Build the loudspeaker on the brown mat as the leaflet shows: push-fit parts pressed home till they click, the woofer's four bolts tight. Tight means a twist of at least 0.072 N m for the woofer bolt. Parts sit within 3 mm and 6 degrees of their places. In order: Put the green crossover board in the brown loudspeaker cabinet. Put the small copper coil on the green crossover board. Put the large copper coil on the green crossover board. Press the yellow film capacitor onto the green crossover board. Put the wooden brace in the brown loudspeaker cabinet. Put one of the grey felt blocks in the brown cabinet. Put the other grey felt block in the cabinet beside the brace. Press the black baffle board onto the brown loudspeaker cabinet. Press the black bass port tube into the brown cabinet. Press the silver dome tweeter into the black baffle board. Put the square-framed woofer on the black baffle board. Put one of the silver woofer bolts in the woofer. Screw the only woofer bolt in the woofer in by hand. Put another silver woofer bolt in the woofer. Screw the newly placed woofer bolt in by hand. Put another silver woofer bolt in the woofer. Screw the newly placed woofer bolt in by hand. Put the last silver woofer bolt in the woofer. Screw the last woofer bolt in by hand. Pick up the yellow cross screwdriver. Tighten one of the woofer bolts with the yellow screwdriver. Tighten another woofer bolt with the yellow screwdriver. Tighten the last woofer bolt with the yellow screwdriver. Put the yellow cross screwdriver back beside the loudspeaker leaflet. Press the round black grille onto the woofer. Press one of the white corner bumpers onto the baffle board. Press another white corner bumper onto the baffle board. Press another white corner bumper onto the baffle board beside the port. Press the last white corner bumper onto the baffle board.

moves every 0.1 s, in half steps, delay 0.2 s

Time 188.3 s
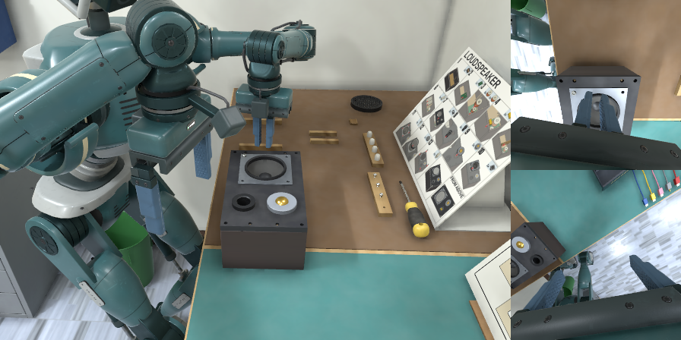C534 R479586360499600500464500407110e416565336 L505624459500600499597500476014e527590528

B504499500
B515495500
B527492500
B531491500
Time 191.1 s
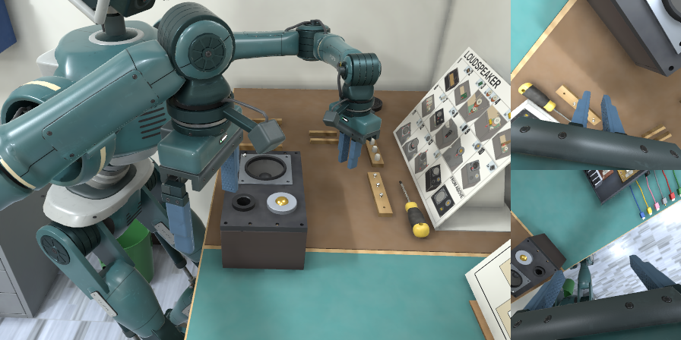C534 R489586353500600500464500407110e426565329 L555634455500600499429500571020e535589527

L553512504500400500500
L553512504500402500500
L550514503499404498500
L548518504499408498500
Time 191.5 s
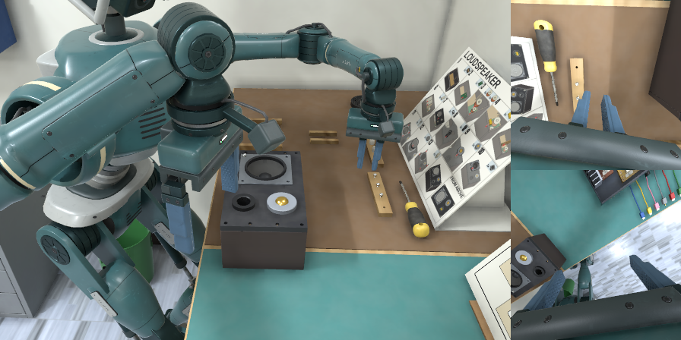C534 R489586353500600500464500407110e426565329 L567637456500600500400500495020e536590524

L544522504500418500500
L527532501500450500500
L509538500500480500500
L500526500
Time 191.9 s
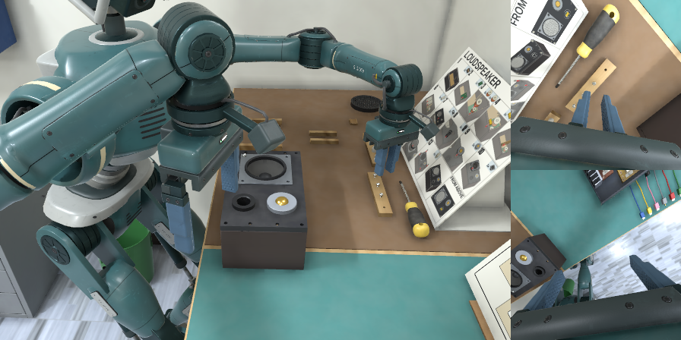C534 R489586353500600500464500407110e426565329 L575642457500600500414500450020e536593521

hold
hold
L500524500499500498500
L500550500
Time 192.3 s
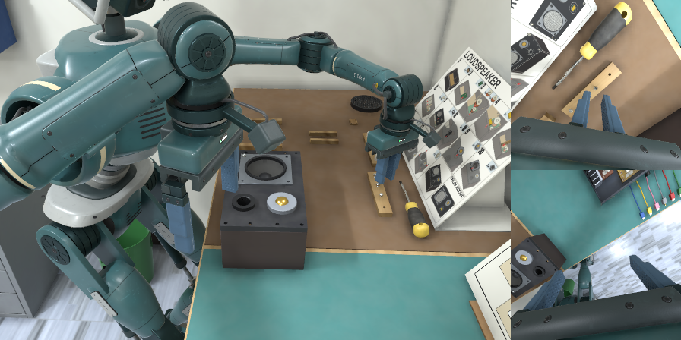C534 R489586353500600500464500407110e426565329 L575645457500600500415500448020e536594521

L500556500
L500544500
L500526500
hold
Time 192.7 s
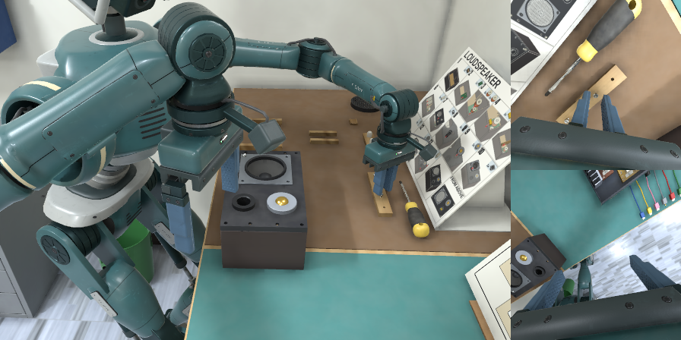C534 R489586353500600500464500407110e426565329 L575655457501600499415500448020e535599521

hold
hold
L500500500500502500480
hold
hold
